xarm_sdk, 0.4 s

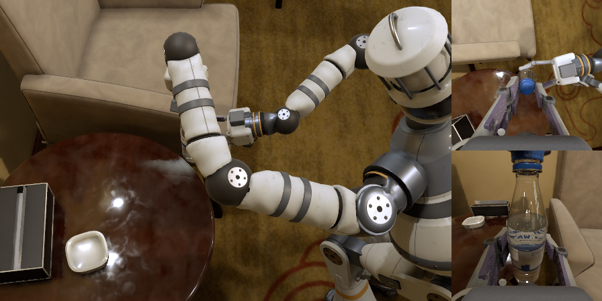R 528 273 692, 66 72 -23, 73 -68 -1, 60. L 528 277 822, 10 -17 -98, -85 -53 1, 30. Camera -56 773 1831, 37 -39 -85, -70 -72 3
right.set_servo_cartesian([527.7, 273.3, 692.4, -177.1, -76.9, 44.4])
right.set_gripper_position(426)
left.set_servo_cartesian([527.6, 277.4, 822.4, 179.6, -11.6, -57.8])
left.set_gripper_position(215)

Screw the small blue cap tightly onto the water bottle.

right.set_servo_cartesian([527.3, 272.7, 693.6, -178.7, -77.2, 46.1])
right.set_gripper_position(353)
left.set_servo_cartesian([531.0, 276.0, 821.6, 180.0, -11.5, -111.8])
left.set_gripper_position(160)
